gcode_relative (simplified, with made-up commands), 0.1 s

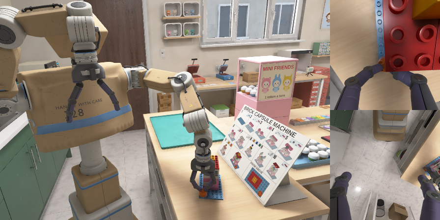R 341 -57 419, 0 0 -100, 0 100 0, 126, tips 0 -74 146, 0 74 147. L 471 284 41, -5 7 -100, 72 69 1, 6, tips 0 11 146, 0 -12 146. Base. Camera 967 -250 629, -76 56 -33, 60 80 -4

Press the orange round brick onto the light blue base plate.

T2 G91 G1 X0.1 Y0.1 Z0.9 A0.0 B0.0 C0.0 S0.0
T2 M100 (thumb) 0.0 8.0 3.0
T2 M100 (index) 0.0 -11.0 5.0
